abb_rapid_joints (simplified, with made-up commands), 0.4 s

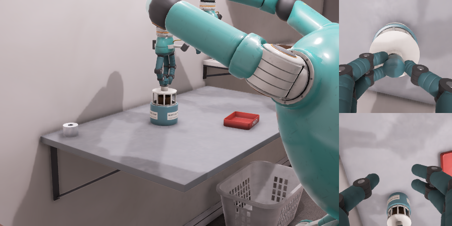R joints 136 66 -80 77 106 -103 -136, 593 -217 954, 0 0 -100, -100 1 0, 43, tips 0 -31 145, 12 29 146, -12 29 146. L joints 143 39 -99 68 -63 85 160, 596 18 880, 0 0 -100, -26 97 -1, 19, tips 0 18 145, 12 -17 146, -12 -18 147. Torso joints 299. Base. Camera -360 1195 1206, 60 -75 -28, -78 -62 2
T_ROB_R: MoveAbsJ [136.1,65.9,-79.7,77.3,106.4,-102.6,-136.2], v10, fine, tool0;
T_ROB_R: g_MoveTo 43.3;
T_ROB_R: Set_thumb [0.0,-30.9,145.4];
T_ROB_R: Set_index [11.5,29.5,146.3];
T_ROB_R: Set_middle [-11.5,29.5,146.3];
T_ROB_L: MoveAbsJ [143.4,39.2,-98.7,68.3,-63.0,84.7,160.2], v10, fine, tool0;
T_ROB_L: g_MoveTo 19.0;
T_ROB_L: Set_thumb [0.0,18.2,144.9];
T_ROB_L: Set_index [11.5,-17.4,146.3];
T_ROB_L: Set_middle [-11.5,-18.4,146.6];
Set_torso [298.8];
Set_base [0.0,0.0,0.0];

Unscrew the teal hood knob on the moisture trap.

T_ROB_R: g_MoveTo 43.5;
T_ROB_R: Set_thumb [0.0,-31.1,144.8];
T_ROB_R: Set_index [11.5,29.9,146.3];
T_ROB_R: Set_middle [-11.5,29.9,146.3];
T_ROB_L: MoveAbsJ [143.2,39.0,-98.7,68.2,-62.8,84.8,160.2], v10, fine, tool0;
T_ROB_L: g_MoveTo 4.8;
T_ROB_L: Set_thumb [0.0,11.6,143.0];
T_ROB_L: Set_index [11.5,-13.1,145.1];
T_ROB_L: Set_middle [-11.5,-13.1,145.3];
